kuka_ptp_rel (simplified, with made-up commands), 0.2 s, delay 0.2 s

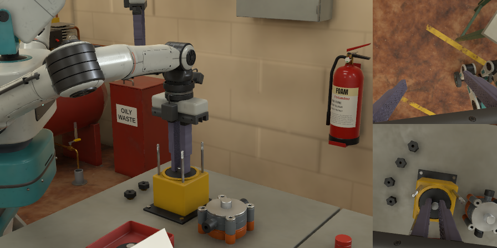R joints 120 28 -111 92 -65 84 7, 477 -131 104, 0 0 -100, 77 -64 0, 16. L joints 3 136 10 87 136 -102 5, 351 445 296, 0 0 -100, 0 -100 0, 128. Torso joints 229. Camera 484 -1299 572, 1 95 -30, 100 -1 -2

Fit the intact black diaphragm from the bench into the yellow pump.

R: GRIP(30.4)
